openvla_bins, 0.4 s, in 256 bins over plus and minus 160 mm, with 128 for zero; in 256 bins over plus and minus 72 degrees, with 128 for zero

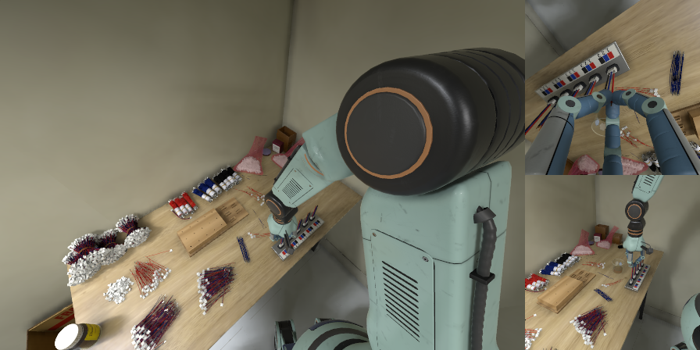R 69 213 679, 6 62 78, -94 -23 26, 0, tips 0 -8 146, 6 4 145, -5 3 146. Base. Camera 796, 0 -66 -76

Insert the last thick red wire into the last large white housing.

128 130 131 128 128 128 0 128 128 128 128 128 128 128 128 128 128 128 128
